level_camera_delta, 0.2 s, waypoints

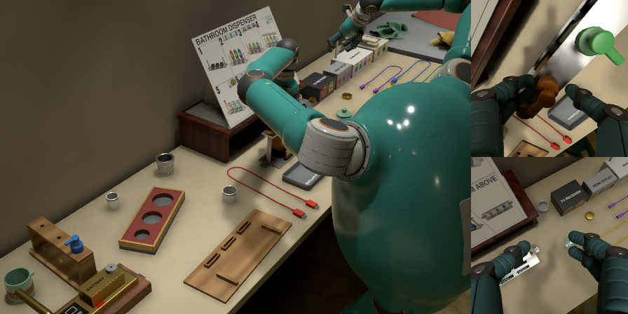R 355 666 1719, -24 82 52, 91 0 42, 50, tips 0 -34 146, 12 33 147, -12 33 147. L 151 833 1517, -2 100 -1, 100 2 -1, 40, tips 0 29 145, 12 -28 146, -12 -28 146. Base. Camera 969, 0 54 84, 100 0 0

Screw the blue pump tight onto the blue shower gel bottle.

R500500500500500500499t500500500i500500500m500500500 L499500501502397499499t500500500i500500500m500500500 B500500500
